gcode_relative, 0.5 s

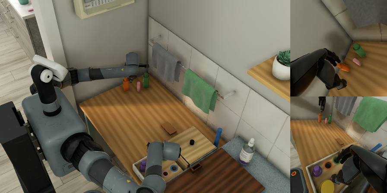R 419 -212 165, -27 18 -95, 83 54 -13, 47, tips 17 15 124, 26 78 125, 6 79 124, -13 40 66. L 615 359 169, -13 1 -99, -46 -89 5, 58, tips 17 -10 124, 27 -85 125, 6 -84 125, -13 -40 67. Base. Camera -88 -843 1354, 40 59 -70, 83 -56 0

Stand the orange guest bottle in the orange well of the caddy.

T1 G91 G1 X68.3 Y-77.8 Z37.4 A-13.1 B-4.1 C-14.5 S47.2
T2 G91 G1 X1.4 Y65.2 Z-24.9 A2.5 B-1.3 C11.6 S59.2
T2 M100 (ring) 0.0 0.0 -1.2
